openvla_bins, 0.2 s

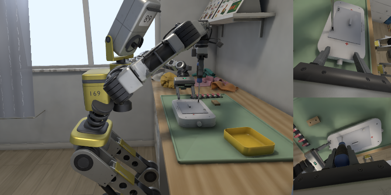R 260 -123 1068, 2 96 27, -11 27 -96, 29. L 214 -5 1188, 3 84 -55, -100 3 -1, 70. Base. Camera 383, -2 -96 -27

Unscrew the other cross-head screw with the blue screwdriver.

128 128 129 127 42 104 1 128 128 128 128 128 128 162 128 128 128
